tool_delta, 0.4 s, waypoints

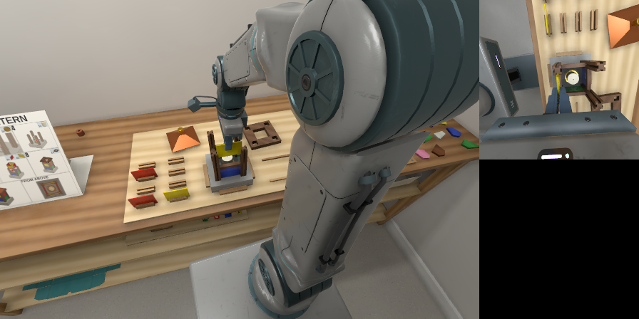R -35 467 424, -8 100 -2, -23 0 97, 3. Camera 682, 0 78 62, 100 0 0

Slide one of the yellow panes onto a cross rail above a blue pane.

R497500544500500500497
